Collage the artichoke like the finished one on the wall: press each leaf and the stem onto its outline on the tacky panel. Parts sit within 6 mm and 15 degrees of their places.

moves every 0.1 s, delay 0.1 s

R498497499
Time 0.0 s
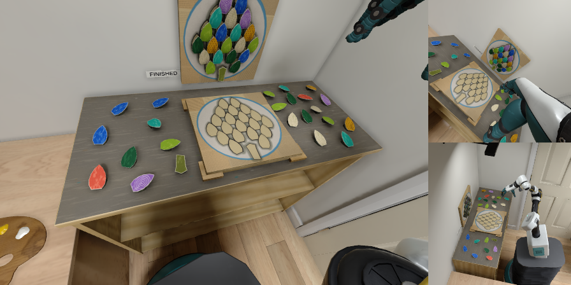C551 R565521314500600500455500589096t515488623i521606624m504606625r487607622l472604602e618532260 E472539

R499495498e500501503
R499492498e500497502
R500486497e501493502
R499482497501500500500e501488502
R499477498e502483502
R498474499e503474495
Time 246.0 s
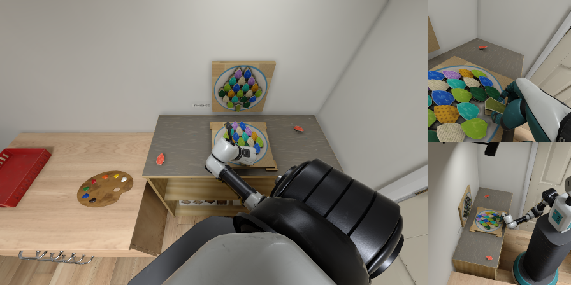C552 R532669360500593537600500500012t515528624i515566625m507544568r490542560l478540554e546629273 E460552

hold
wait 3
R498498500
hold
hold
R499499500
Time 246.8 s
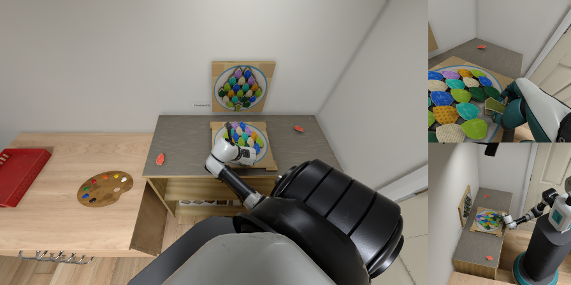C552 R531669360500593538600500499012t515528624i515566625m507544568r490542560l478540554e546629273 E460552

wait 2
R499507499
R498516499
R498519499
R498515500
R499508499
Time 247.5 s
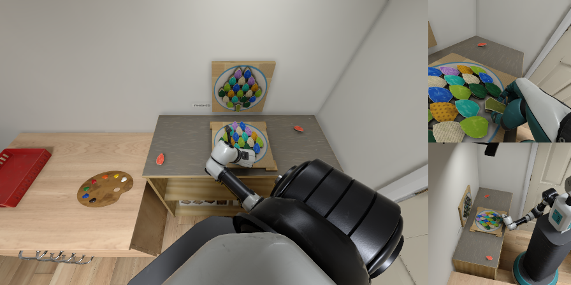C552 R531674360500593538600500499012t515528624i515566625m507544568r490542560l478540554e544630272 E460552

R499503499
hold
hold
Rt500503500i500498500l500500501
Rt500501500i500499500l500500501
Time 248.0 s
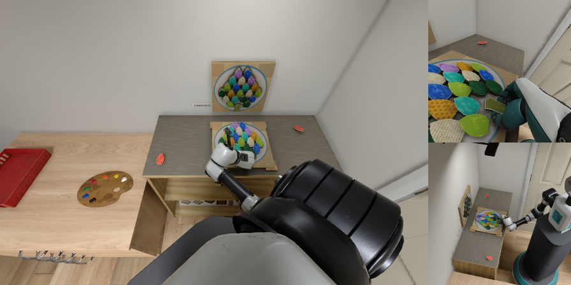C552 R531676360500593538600500499012t516528624i515566625m507544568r490542560l478540554e544630272 E460552

Rt500499500i500501500l500500499
Rt500497500i500503500l500500499
Rt500496500i500504500
hold
Rt500497500
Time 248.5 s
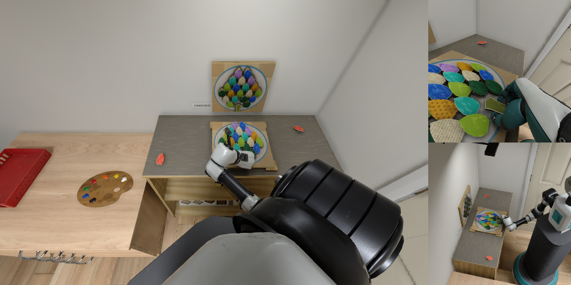C552 R531676360500593538600500499017t516525624i515570625m507544568r490542560l478540554e544630272 E460552

Ri500502500
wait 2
R499498500
R499497500
R499495500i500499500l500500501
R499491500t500499500i500499500m500500503r500500502l500500502
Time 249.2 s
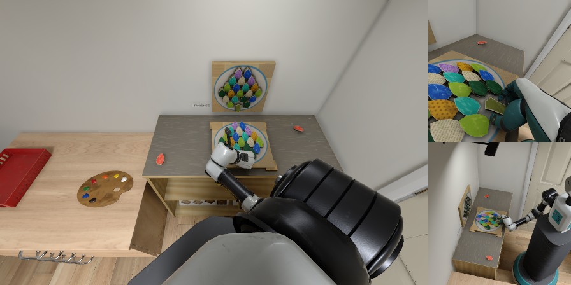C552 R531675360500593538600500499020t515523624i515572625m507544568r490542560l478540554e544630272 E460552

R499486499499499499500i500500501m500500505l500500503
R500479500497496499500i500501500m499500505
R500475501494491499500t500499500m499500502r500500502
R501479503488483499500m500500502l501500502
R500487503483477497500r500500502
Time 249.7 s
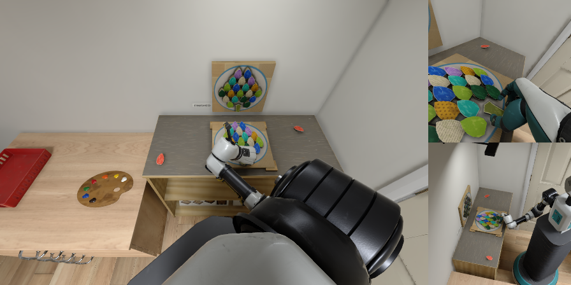C552 R531667360497595530599500511021t515522624i515572625m506543573r490542563l478540557e549629275 E460552

R500496504480473495500
R499502504481473494500r500499502l500499501
R499504503485478494500
R499503502490485495500
R499501501495492497500r500499501
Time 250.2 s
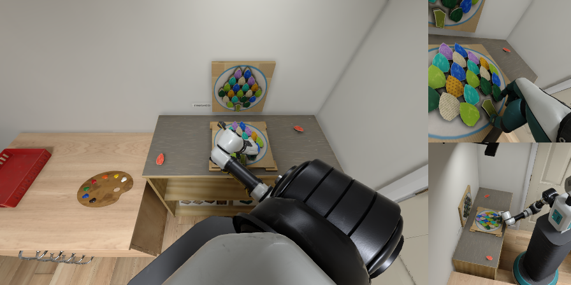C552 R531668361499600501588500548021t515521624i515572625m507543574r490541565l478539559e552626279 E460552

hold
hold
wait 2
R499499499i500501500
Rt515505501i500509501m499500505r500500501
Rt540526493i501531497m498510531r499500517l501498505
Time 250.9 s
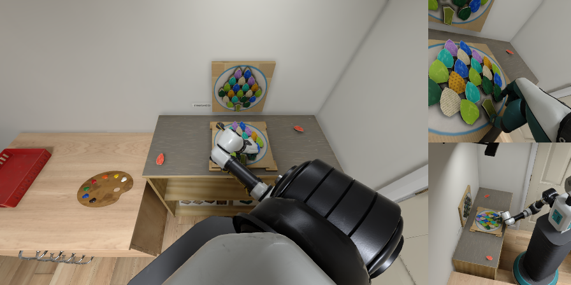C552 R532668361500600500587500550022t518522625i515575626m506543575r490540566l478539559e552626280 E460552

Rt551547477i504555483m496553551r496527548l497507529
Rt536561461i508556474m498597530r493579546l487543544
Rt501561455i509536479m500598495r493598515l477576525
Rt488539470i508516487r496577484l483574497
Rt491516487m501512492r500525487l494535489
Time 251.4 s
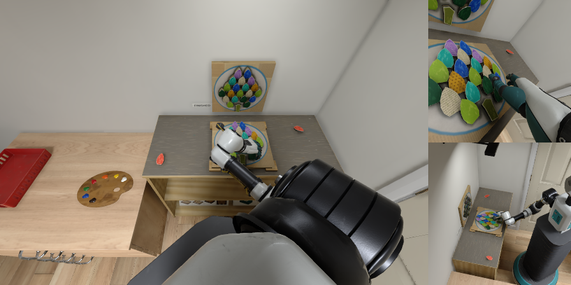C552 R531668361500600500587500550030t563598578i524640601m504648608r483633608l459607598e552626280 E460552

Rt497500501i498491508m500494505r500504497l500511492
Rt498486510i491462525m499453520r501480512l501494504
Rt488472513i490429527m500412499r504431510l507463512
Rt476460508i495420514m502411467r506407476l516429494
Rt468457496i500447502m503444453r506429451l516433465
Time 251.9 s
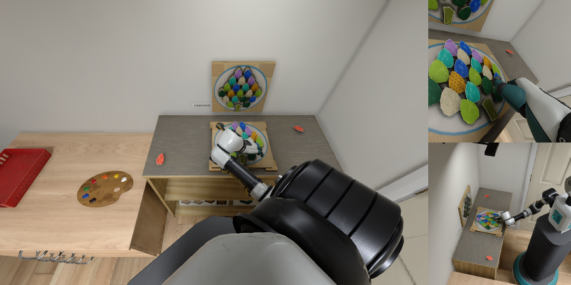C552 R531668361500600500587500550000t547576589i515575629m504561610r487568614l472576603e552626280 E460552

Rt476470494i502476497m502482468r503472454l506462460
Rt487485495i500496499r501496479l505492473
Rt493496497i500497499m500499494r500500493l504500493
Rt497498498i500495499l501500496
R499502500t498497498m500500497
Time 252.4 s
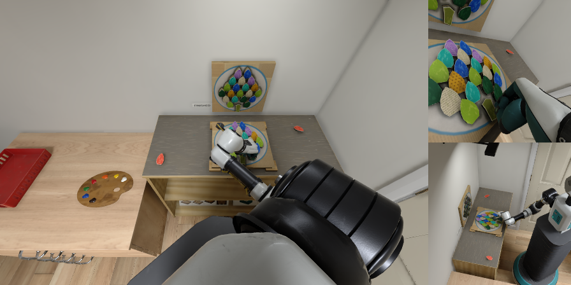C552 R531668361500600500587500550000t522546582i517551625m506543576r490540566l478538562e552627280 E460552

R499505500i500498500
R499509499t499499499i500499500
R499509499
R499510499
R499508500
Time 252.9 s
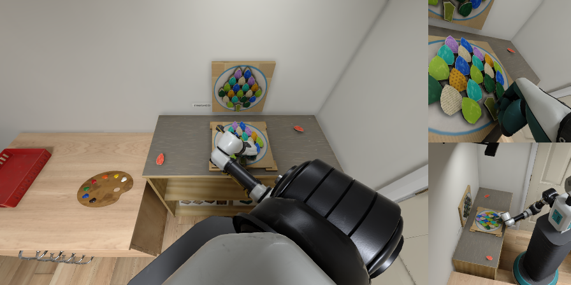C552 R532672361500600500587500550000t521544580i517548624m506543575r490540566l478538560e551627279 E460552

R499506500
R500504500
R499503499
hold
hold
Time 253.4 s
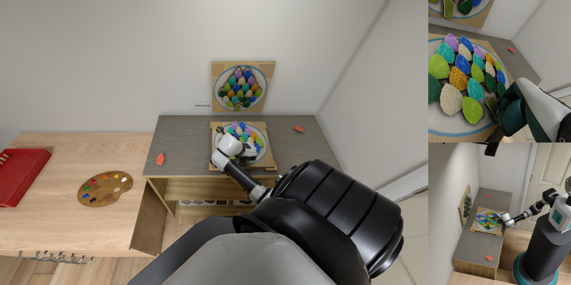C552 R532674361501600501587499550000t521544580i517547624m506543575r490540566l478538560e550627279 E460552

R497494500
R493486502
R475485511i500501500
R459493517
R463506515
R481515507500500500500i500499500
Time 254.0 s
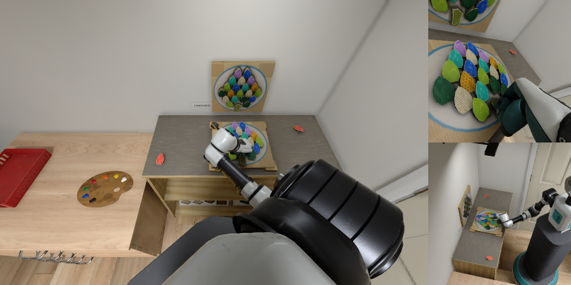C552 R521670365500600500587500550000t521544580i517548624m506543575r490540566l478538560e536629283 E460552

R496513501i500498500
Ri500499500
R500505499i500501501
Ri500503501
hold
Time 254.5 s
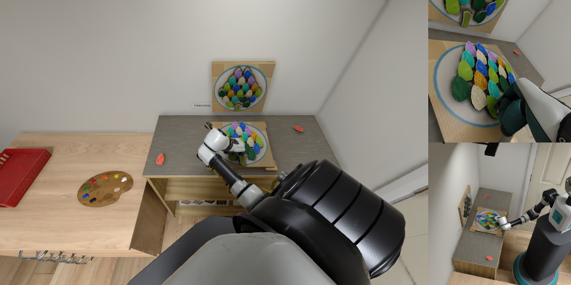C552 R519673367500600501587499550000t521544580i518545623m506543575r490540566l478538560e535629283 E460552

R498499499i499503501
R497490501i499503501
R492486510i499504501
R482488526i500502501
R478499529i500501500
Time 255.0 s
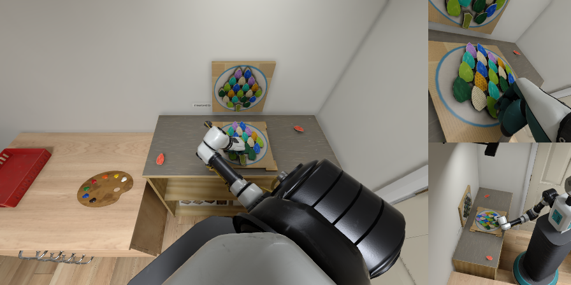C552 R518670369500600500587500550000t521544580i517547624m506543575r490540566l478538560e532628287 E460552

R484511519
R494514506
R500509500i500499500
Ri500501501
Ri500500501
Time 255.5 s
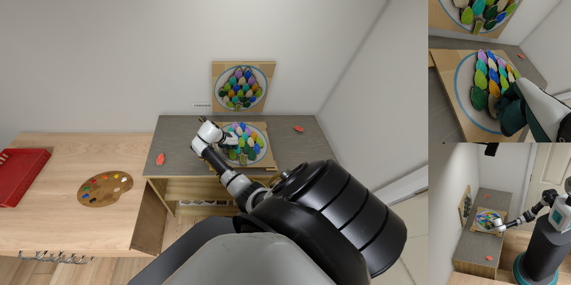C552 R513673377500600500587500550000t521544580i518546624m506543575r490540566l478538560e527627291 E460552

Ri499503501
R499502498i499504501
R500495498
R505487498i499505502
R524486498i500503501
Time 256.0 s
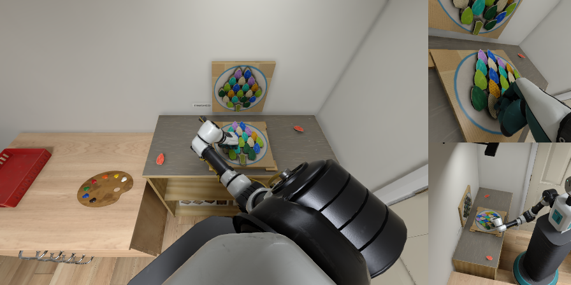C552 R513673376500600500587500550000t521544580i517548624m506543575r490540566l478538560e528627291 E460552

R539493497i500499500
R535506496
R517513497
R504511498
hold
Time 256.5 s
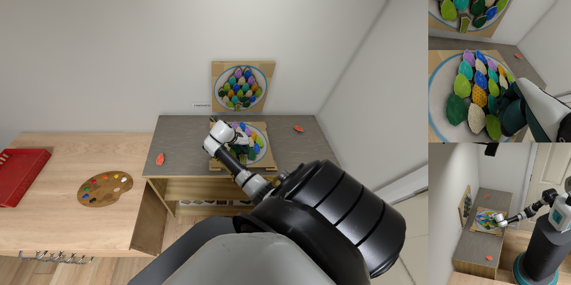C552 R525673375500600500587500550000t521544580i517547624m506543575r490540566l478538560e539627290 E460552

hold
R499495499
R505488500
R524487501
R541493501
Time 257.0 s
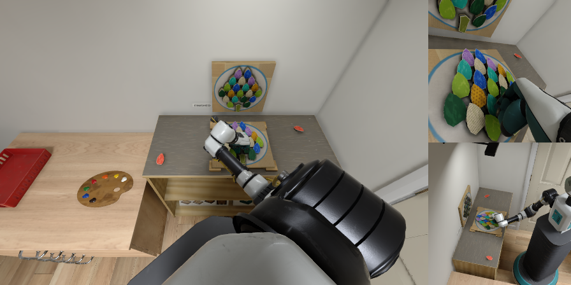C552 R527671375500600500587500550000t521544580i517548625m506543575r490540566l478538560e544625290 E460552

R536505499
R518513499
R503512499
hold
hold
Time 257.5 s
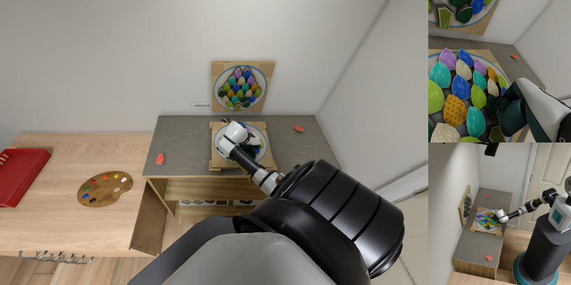C552 R538673376500600501587500550000t521544580i517547624m506543575r490540566l478538560e552623291 E460552

R498495498
R501488495
R509486482i500501500
R516493468
R514505471
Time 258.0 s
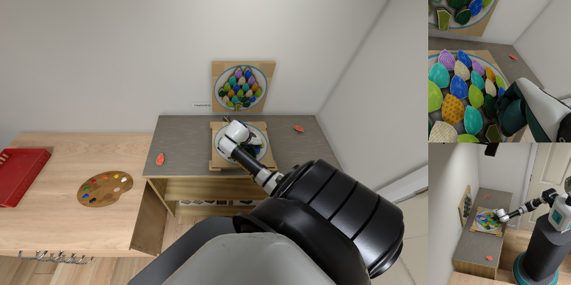C552 R541670371500600500587500550000t521544580i517547624m506543575r490540566l478538560e561621286 E460552

R507513484i500502501
R501511496i500502501
R498506500
hold
Ri499503501
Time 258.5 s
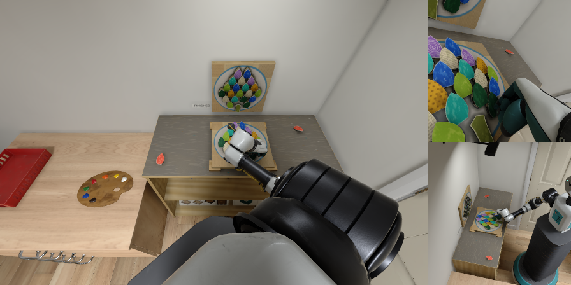C552 R544674366500600500587499550000t521544580i518546624m506543575r490540566l478538560e563621284 E460552

hold
R499498501i499504501
R500490502
R507486512i499504501
R517488527i499503501
R520498531i500502501
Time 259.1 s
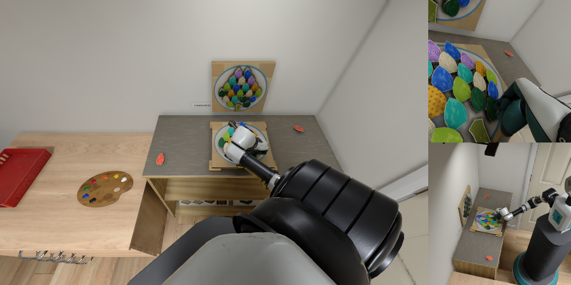C552 R546670370500600500587500550000t521544580i517547624m506543575r490540566l478538560e566618287 E460552

R514510520
R504513507i500499500
R499508500
hold
Ri500501500
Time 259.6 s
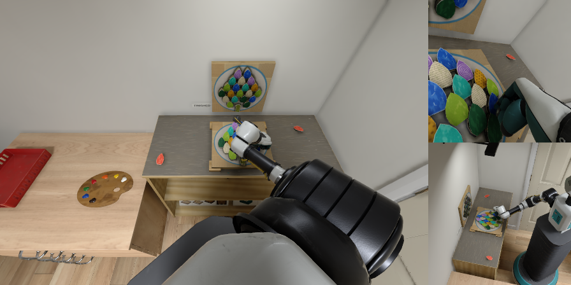C552 R550673376500600500587500550000t521544580i517547624m506543575r490540566l478538560e565617291 E460552

hold
R498501500i500502501
R499494500
R500487504
R509486518
R516493530
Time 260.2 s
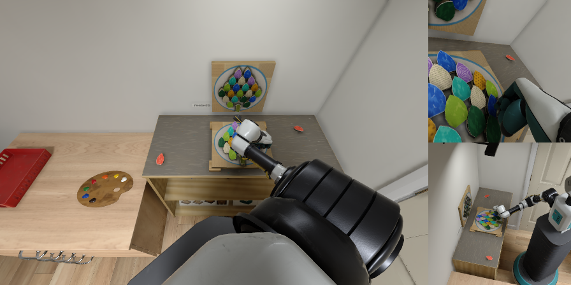C552 R551670378500600500587500550000t521544580i518547624m506543575r490540566l478538560e566615293 E460552

R515505527
R507514513
R500512502
hold
R498503498
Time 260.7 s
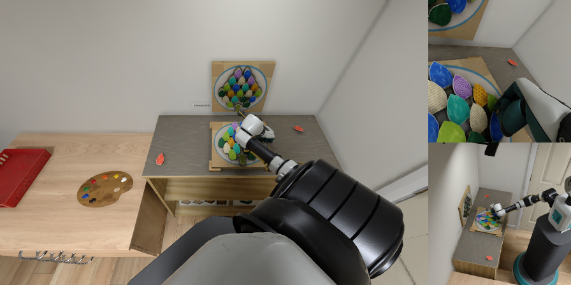C552 R556673386500600500587500550000t521544580i518547624m506543575r490540566l478538560e563615297 E460552

hold
Ri499501500
R498498499
R496490498i499503501
R485486499i499503501
R468489499i500502501
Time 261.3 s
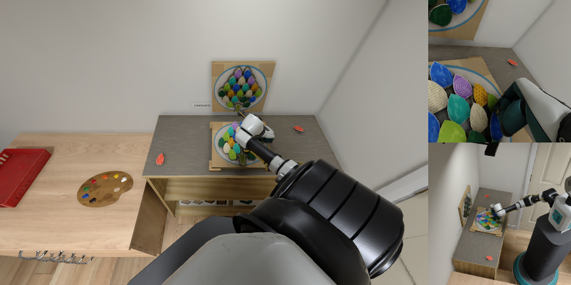C552 R555672385500600500587500550000t521544580i517547624m506543575r490540566l478538560e563615297 E460552

R462499500
R474510500
R490514500
hold
hold
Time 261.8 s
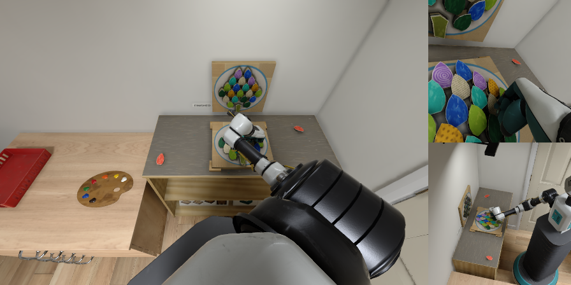C552 R545673386501600500587499550000t521544580i518547624m506543575r490540566l478538560e553620298 E460552

hold
R497495499
R492487499i499502501
R475486499
R460493499
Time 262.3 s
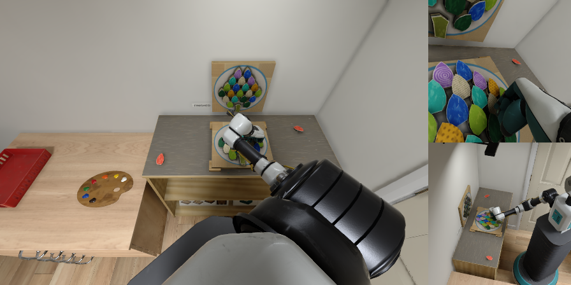C552 R542671385500600500587500550000t521544580i517548625m506543575r490540566l478538560e551620298 E460552

R464506498
R481514499i500501500
R496512499
hold
Ri500502501
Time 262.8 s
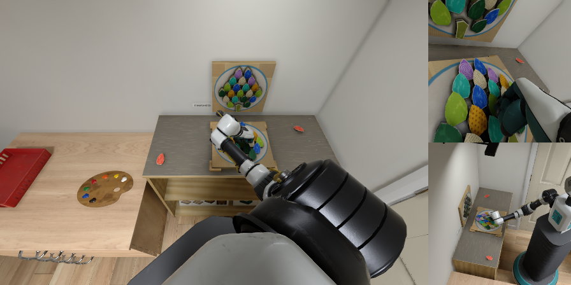C552 R532673386500600500587500550000t521544580i518545624m506543575r490540566l478538560e541623298 E460552

hold
hold
R498494499i499504501
R493487499i499505501
R475486499i499503501
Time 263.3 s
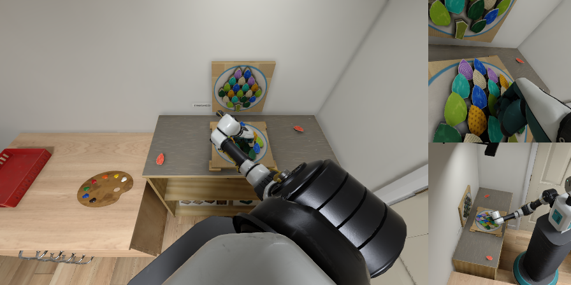C552 R531673385500600500587500550000t521544580i518546624m506543575r490540566l478538560e541623298 E460552

R458493498i500502501
R463506497
R480513498
R496512499
hold
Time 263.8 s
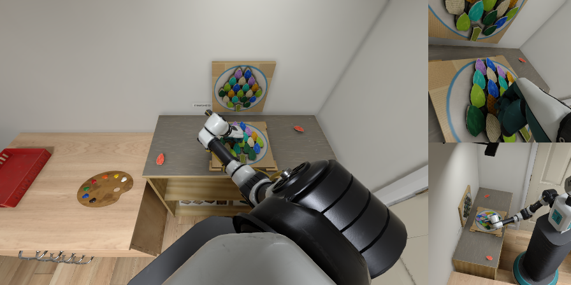C552 R520673385501600500587499550000t521544580i517547624m506543575r490540566l478538560e530624298 E460552

hold
hold
Ri499502501
R498499499
R497490499i499503501
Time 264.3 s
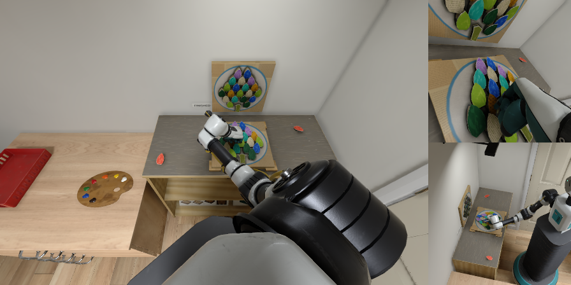C552 R519673385500600500587500550000t521544580i517546624m506543575r490540566l478538560e529624298 E460552

R485486499
R465488500i500501500
R459500499
R472510499
R490513499i500499500
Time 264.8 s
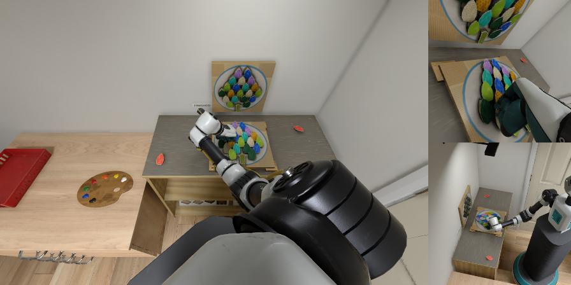C552 R507671385500600500587500550000t521544580i517548624m506543575r490540566l478538560e518623299 E460552

R499508499i500500501
Ri500502501
Ri500502501
hold
R500501499i499503501
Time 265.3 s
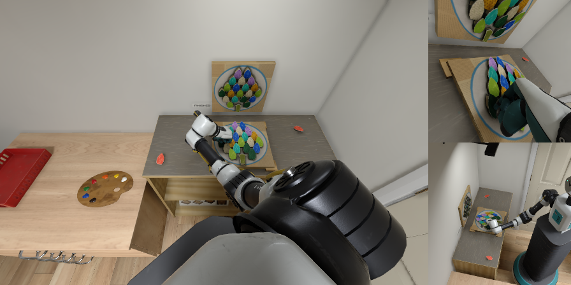C552 R506673386500600500587500550000t521544580i518546624m506543575r490540566l478538560e518623299 E460552

R500495500
R503488504i499504501
R513487519
R521492531i500501500
R518504527
